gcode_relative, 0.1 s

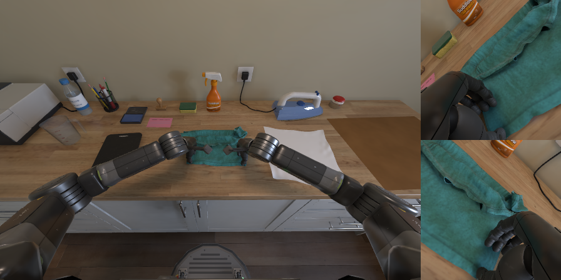R 466 -135 926, 0 0 -100, 100 7 0, 32, tips 15 23 124, 21 70 125, 4 70 125, -13 71 121, -28 74 110. L 476 80 926, 0 0 -100, -99 14 0, 33, tips 15 -22 124, 21 -70 125, 4 -71 125, -12 -72 122, -27 -74 109. Base. Head 0 48. Camera 70 0 1481, 67 0 -74, 0 -100 0

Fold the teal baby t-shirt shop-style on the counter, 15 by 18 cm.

T1 G91 G1 X0.0 Y-0.6 Z-0.2 A0.0 B-0.2 C-0.5 S32.5
T2 G91 G1 X0.0 Y0.0 Z0.0 A0.0 B0.0 C0.0 S23.4
T2 M100 (thumb) 0.9 -5.8 0.0
T2 M100 (index) 0.0 3.1 -0.1
T2 M100 (middle) 0.0 1.1 -0.1
